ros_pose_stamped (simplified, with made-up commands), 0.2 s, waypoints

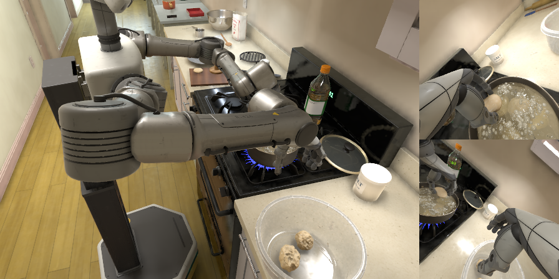R 407 -514 1190, 0 0 -100, 100 -6 0, 77, tips 11 4 134, 25 98 136, 6 98 135, -11 98 131. L 569 -272 1082, -3 -2 -100, -79 61 1, 41, tips 14 -22 134, 25 -79 136, 7 -79 136, -11 -74 131. Base. Camera -5 -901 1701, 31 71 -63, 91 -40 0
right_pose: {position: {x: 0.4074, y: -0.5138, z: 1.1901}, orientation: {x: -0.728, y: -0.686, z: 0.001, w: 0.001}}
right_gripper: {position: 0.0774}
right_thumb: {thumb_x: 0.0110, thumb_y: 0.0041, thumb_z: 0.1336}
right_index: {index_x: 0.0247, index_y: 0.0975, index_z: 0.1357}
right_middle: {middle_x: 0.0064, middle_y: 0.0980, middle_z: 0.1353}
right_ring: {ring_x: -0.0112, ring_y: 0.0983, ring_z: 0.1313}
left_pose: {position: {x: 0.5691, y: -0.2722, z: 1.0817}, orientation: {x: 0.442, y: -0.897, z: 0.004, w: 0.018}}
left_gripper: {position: 0.0406}
left_thumb: {thumb_x: 0.0139, thumb_y: -0.0222, thumb_z: 0.1343}
left_index: {index_x: 0.0247, index_y: -0.0788, index_z: 0.1356}
left_middle: {middle_x: 0.0066, middle_y: -0.0790, middle_z: 0.1358}
left_ring: {ring_x: -0.0110, ring_y: -0.0736, ring_z: 0.1310}
base: {forward: 0.0000, left: 0.0000, turn_left: 0.000}

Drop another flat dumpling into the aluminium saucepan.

right_pose: {position: {x: 0.4074, y: -0.5137, z: 1.1901}, orientation: {x: -0.728, y: -0.686, z: 0.000, w: 0.000}}
right_gripper: {position: 0.0769}
right_thumb: {thumb_x: 0.0112, thumb_y: 0.0046, thumb_z: 0.1343}
right_index: {index_x: 0.0247, index_y: 0.0975, index_z: 0.1358}
right_middle: {middle_x: 0.0064, middle_y: 0.0978, middle_z: 0.1353}
right_ring: {ring_x: -0.0112, ring_y: 0.0981, ring_z: 0.1313}
left_pose: {position: {x: 0.5711, y: -0.2775, z: 1.0675}, orientation: {x: 0.442, y: -0.897, z: -0.001, w: 0.000}}
left_gripper: {position: 0.0383}
left_thumb: {thumb_x: 0.0139, thumb_y: -0.0240, thumb_z: 0.1341}
left_index: {index_x: 0.0246, index_y: -0.0782, index_z: 0.1355}
left_middle: {middle_x: 0.0066, middle_y: -0.0783, middle_z: 0.1356}
left_ring: {ring_x: -0.0110, ring_y: -0.0731, ring_z: 0.1308}
base: {forward: 0.0001, left: -0.0001, turn_left: 0.000}
